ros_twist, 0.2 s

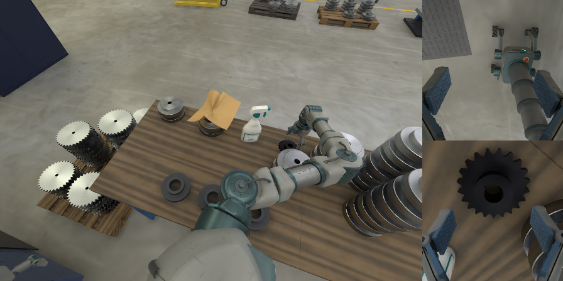R -139 -763 84, 0 0 -100, -71 71 0, 88. L 465 229 228, 0 0 -100, 0 -100 0, 96. Base. Head -63 55. Camera 17 -67 869, 26 -51 -82, -89 -46 0

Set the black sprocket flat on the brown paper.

right_twist: {linear: {x: -0.001, y: 0.000, z: -0.091}, angular: {x: 0.00, y: 0.00, z: 0.00}}
right_gripper: {position: 0.088}
left_twist: {linear: {x: 0.000, y: 0.000, z: 0.000}, angular: {x: 0.00, y: 0.00, z: 0.00}}
left_gripper: {position: 0.096}
cmd_vel: {linear: {x: 0.000, y: 0.000}, angular: {z: 0.00}}
head: {pan: 0.00, tilt: 0.00}
